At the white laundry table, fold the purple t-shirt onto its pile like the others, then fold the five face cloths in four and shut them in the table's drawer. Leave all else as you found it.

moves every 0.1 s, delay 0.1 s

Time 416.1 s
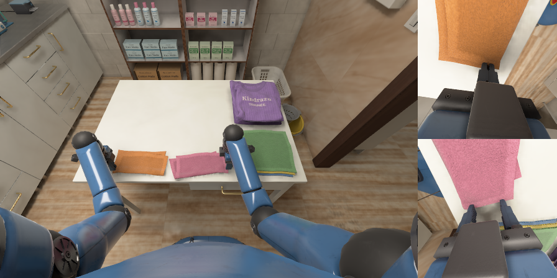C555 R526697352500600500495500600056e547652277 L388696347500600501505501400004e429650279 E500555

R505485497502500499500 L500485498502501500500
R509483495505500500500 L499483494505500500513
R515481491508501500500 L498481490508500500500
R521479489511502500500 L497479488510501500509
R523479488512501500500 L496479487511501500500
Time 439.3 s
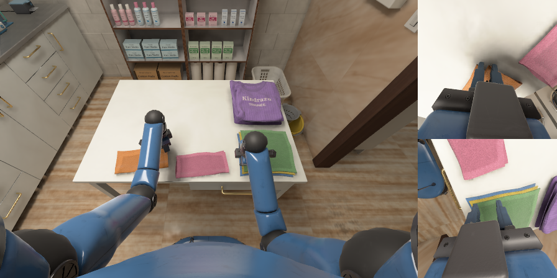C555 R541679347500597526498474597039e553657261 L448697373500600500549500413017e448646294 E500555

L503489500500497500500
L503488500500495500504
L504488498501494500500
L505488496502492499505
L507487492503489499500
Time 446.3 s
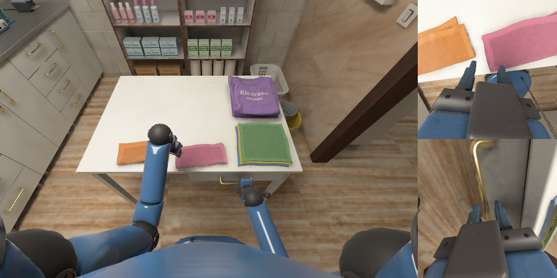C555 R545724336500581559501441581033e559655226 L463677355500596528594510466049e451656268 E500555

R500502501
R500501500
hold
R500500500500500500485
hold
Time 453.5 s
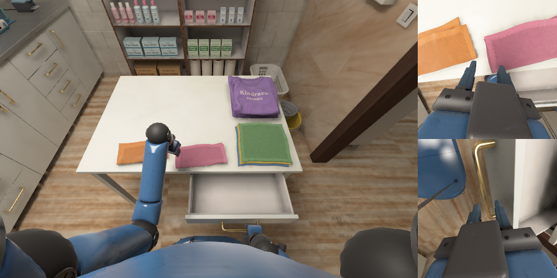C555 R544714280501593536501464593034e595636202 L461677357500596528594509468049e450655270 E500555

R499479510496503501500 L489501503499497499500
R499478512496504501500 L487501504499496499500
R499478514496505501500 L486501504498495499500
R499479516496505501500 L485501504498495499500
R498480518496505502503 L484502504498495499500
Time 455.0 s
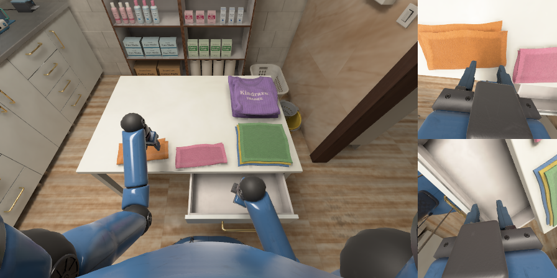C555 R532687314501597522547480586044e561657234 L435680365500598519600501495049e443652281 E500555

R475492534500516504500 L482503506498495499500
R475494533499516504500 L484503505498495500500
R476496532499515504500 L486503505498496500500
R478497530499515503503 L488503504498497500500
R479498528499515503500 L491503503498497499500
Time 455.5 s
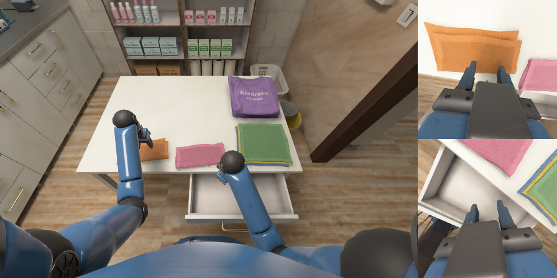C555 R519684333501598521572485568044e551657256 L426682368500599515600500503049e440649286 E500555

R479500527498515503504 L492503502498497499500
R478502528497516503500 L492504502498498500500
R477503529497517503504 L492504502498498500500
R477503529496517503500 L493504502497498500500
R477503528496517503500 L493504502497498500500
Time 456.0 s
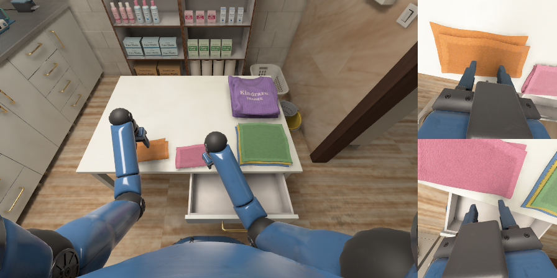C555 R507685349501599515590492543049e541652275 L421684370500599510600499508049e438647289 E500555

R479503526496516503500 L494504502498498500500
R481504524496515502500 L494503502498498500500
R483503520496513502500 L495502501
R486502516497510501500 L497502500499499500500
R490502512498507501500 L498502500499499500500
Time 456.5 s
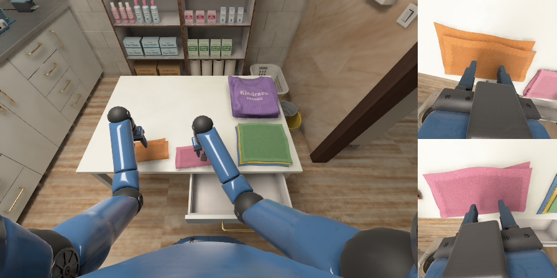C555 R496687362501600507599498517049e532644290 L418686371500600506599499511049e437646291 E500555

R493501508499505501500
L499500500
L500500500
hold
hold
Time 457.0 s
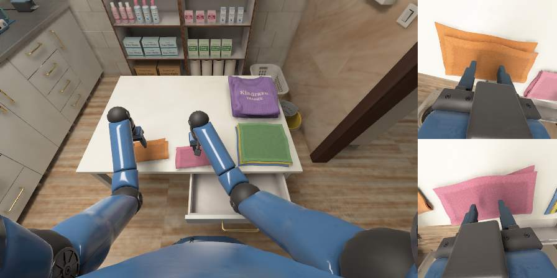C555 R494688365500600505599499511049e531642292 L418687371500600506599499512049e437646292 E500555

R500500500
hold
hold
L499499499
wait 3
R500502499
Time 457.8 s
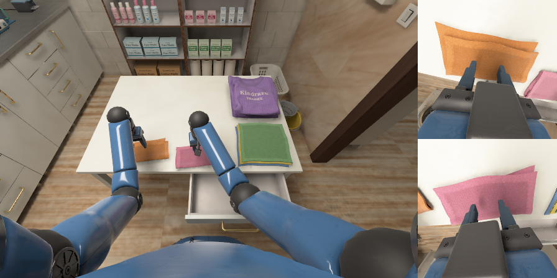C555 R494688365500600505599499511049e531642292 L417687371500600506599499512049e437646292 E500555

R500504499499500500500
R501508499498500500500
R501510499498500500500
R501511498498500500500
R501511497498500500500
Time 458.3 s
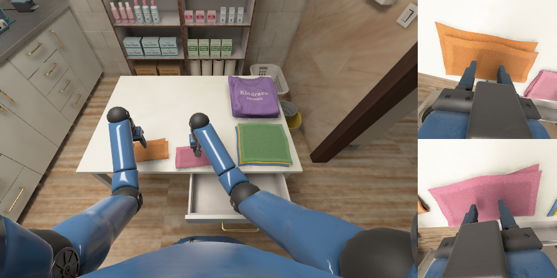C555 R494693364500600502599499511049e531642292 L418687371500600506599499512049e437646292 E500555

R501510498498500500500
R501509499
R500507499
R500505499
R500503500
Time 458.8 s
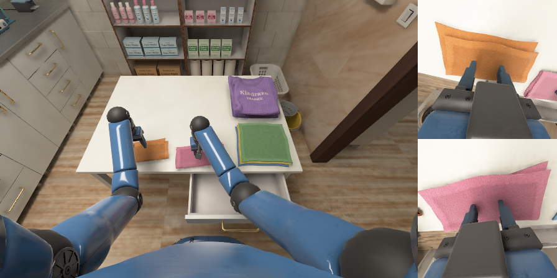C555 R495697363500600500599500511049e531642293 L418687371500600506599499512049e437646292 E500555

R500503500
hold
hold
hold
R500501500499500500495
hold
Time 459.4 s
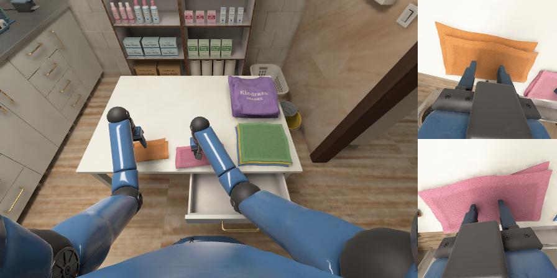C555 R495698364500600500599500511048e531641293 L417687371500600506599499512049e437646292 E500555

hold
hold
R500501500500500500494
hold
hold
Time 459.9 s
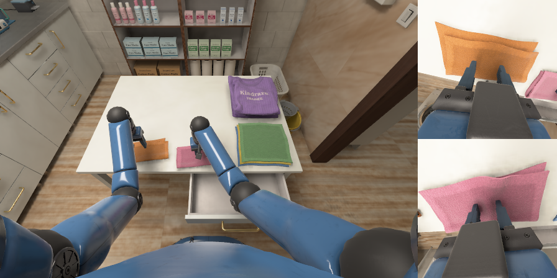C555 R494698364500600500599500511038e531641293 L417687371500600506599499512049e437646292 E500555

hold
R500501500500500500493
hold
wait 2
R501501499500500500494
hold
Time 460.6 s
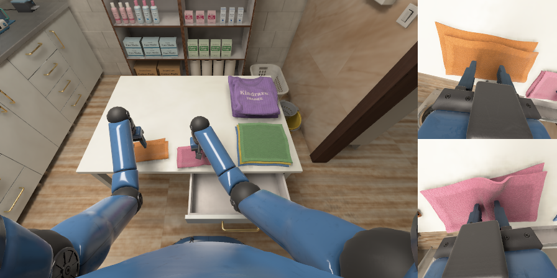C555 R494698364500600500599500511026e531641293 L417687371500600506599499512049e437646292 E500555

hold
R500501500500500500493
hold
hold
R500501499500500500493
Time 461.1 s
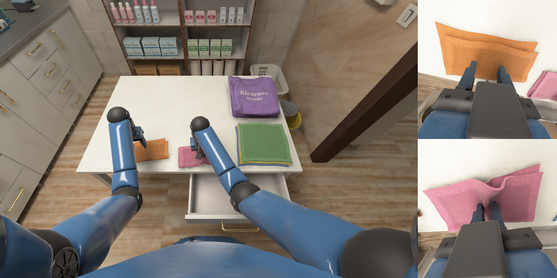C555 R495697364500600500599500511019e531641293 L417687371500600506599499512049e437646292 E500555

hold
hold
R501502500500500500494
hold
R501502499499500500495
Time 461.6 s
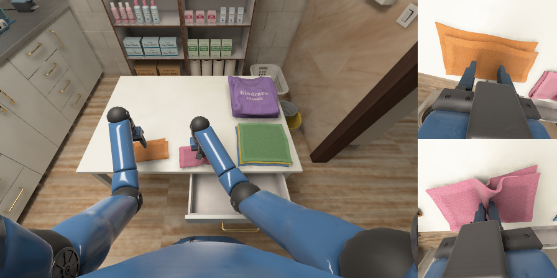C555 R494697364500600500599500511011e531642293 L418687371500600506599499512049e437646292 E500555

R501502499499500500495
R501503500500500499495
hold
hold
hold
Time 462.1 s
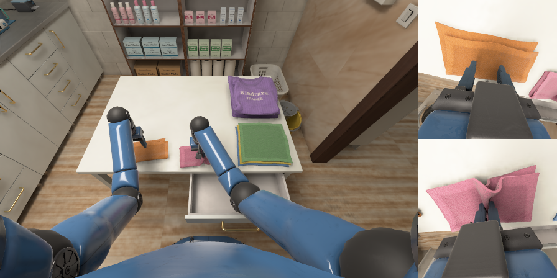C555 R495697364501600500599499511010e531641293 L418687371500600506599499512049e437646292 E500555

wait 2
R500500499
R501497499
R501493500
R500489500
R500487500
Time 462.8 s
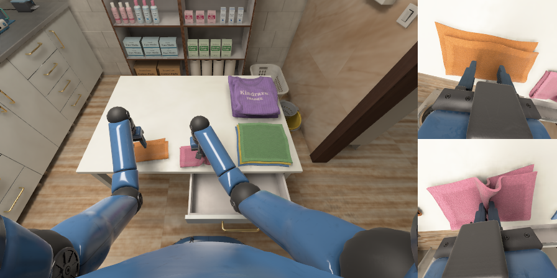C555 R495695363501600500599499511010e531641293 L418687371500600506599499512049e437646292 E500555

R500487500
R500490500
R500493500
hold
hold
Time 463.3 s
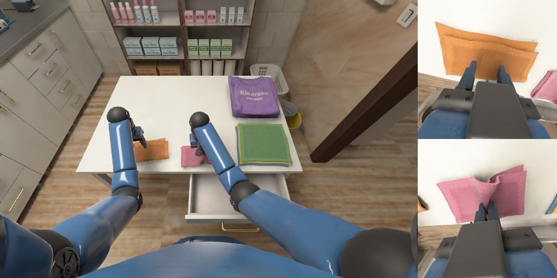C555 R495690364501600500599499511010e531641293 L418687371500600506599499512049e437646292 E500555

hold
R500498500500500501500 L500498500
R500493500e500493500 L500493500e500493501
R500485499e500484500 L500485500e500484500
R500478499e499478500 L500478500e500478501
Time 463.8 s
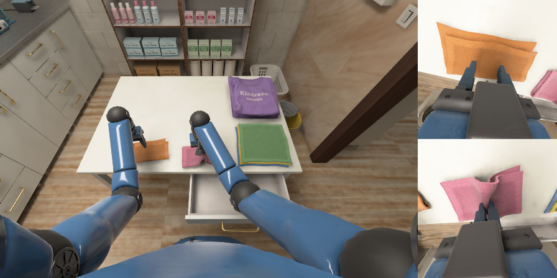C555 R495690363500600500599500511010e531641293 L417687371500600506599499512049e437646292 E500555

R500474499e499478501 L500474499e500478501
R500475499e499479501 L500474499e500479501
R500477500e499479501 L500477500e500479501
R500479500e499479501 L500479500e500479501
R500481500e500479500 L501482500e500479500
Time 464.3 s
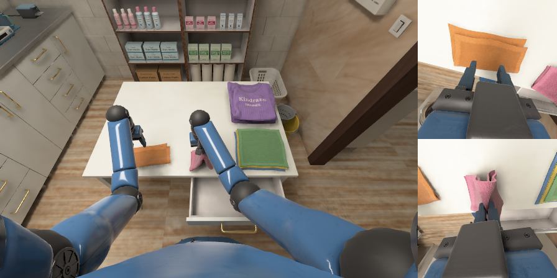C555 R495688363500600500599500511010e531641293 L417685371500600506599499512049e436646292 E500555

R500487500e500480500 L501487499e501481499
R500494500 L500494499
hold
hold
hold
